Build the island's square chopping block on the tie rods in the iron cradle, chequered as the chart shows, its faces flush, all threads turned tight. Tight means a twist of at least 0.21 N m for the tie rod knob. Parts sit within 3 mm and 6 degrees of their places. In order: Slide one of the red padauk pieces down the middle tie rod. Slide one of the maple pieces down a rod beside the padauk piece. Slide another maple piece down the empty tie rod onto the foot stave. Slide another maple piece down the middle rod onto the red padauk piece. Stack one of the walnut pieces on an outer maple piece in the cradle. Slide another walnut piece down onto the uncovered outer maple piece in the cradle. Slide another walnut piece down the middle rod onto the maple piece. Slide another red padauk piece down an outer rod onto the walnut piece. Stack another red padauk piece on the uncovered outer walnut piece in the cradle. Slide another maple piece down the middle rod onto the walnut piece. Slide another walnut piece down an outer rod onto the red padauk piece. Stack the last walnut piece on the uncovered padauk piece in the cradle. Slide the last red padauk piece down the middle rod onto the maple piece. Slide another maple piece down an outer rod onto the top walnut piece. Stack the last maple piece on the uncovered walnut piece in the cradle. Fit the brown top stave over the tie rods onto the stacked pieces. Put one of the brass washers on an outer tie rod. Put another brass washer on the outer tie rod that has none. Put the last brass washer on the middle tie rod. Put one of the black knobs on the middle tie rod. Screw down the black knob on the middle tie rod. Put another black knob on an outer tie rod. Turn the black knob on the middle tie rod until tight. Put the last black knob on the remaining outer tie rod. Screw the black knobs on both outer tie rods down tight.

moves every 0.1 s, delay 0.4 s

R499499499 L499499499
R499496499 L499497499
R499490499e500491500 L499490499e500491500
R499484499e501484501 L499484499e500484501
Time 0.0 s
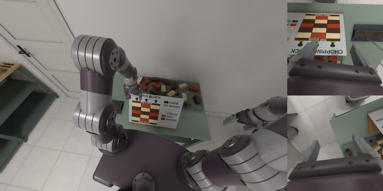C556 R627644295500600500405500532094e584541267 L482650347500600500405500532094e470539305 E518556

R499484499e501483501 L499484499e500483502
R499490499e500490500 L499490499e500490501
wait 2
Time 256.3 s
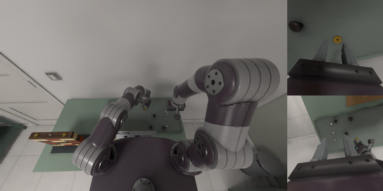C554 R544653323500600501400500501044e544537285 L504723374500600500414500550040e483615331 E500554

R512536507501502493500
R513550510502503493500
R509558509502503495500
R502563502502501499500
R495562496501500503500
R490560491500500505500
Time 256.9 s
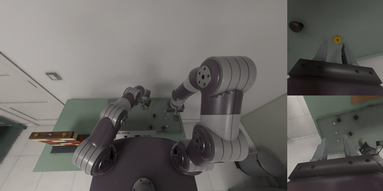C554 R548664326506600501400506503044e544542294 L504723374500600500414500550040e483615331 E500554

R488557490500499505500
R489552491500497504500
R492545492500497503500
R495533495500497502500
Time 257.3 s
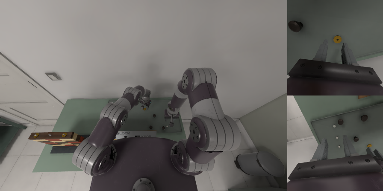C554 R548692327506600501400506505044e544563310 L504723373500600500413500550040e483615330 E500554

R497521497
R498510498
hold
hold
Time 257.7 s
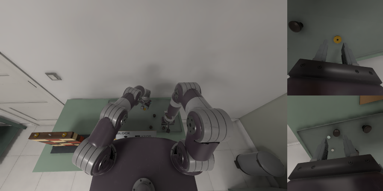C554 R544712324501600500400501502044e544586314 L504723373500600500414500550040e483615330 E500554

hold
R499508501 L496504501
R498516502 L492511503500499500500
R498517501 L494519502
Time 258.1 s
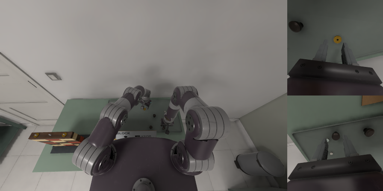C554 R544718323500600500400500500044e543591314 L504723373500600500414500550040e483615331 E500554

R499514500 L497524500
R499513499 L499518498
R499513498 L500509498
R500511499 L500504499
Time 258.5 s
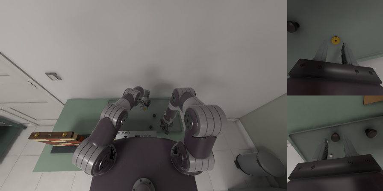C554 R543723324500600500400500500044e543595315 L503726375500600500413500550040e482617331 E500554

R500508499 L499502499
hold
L499500499
hold
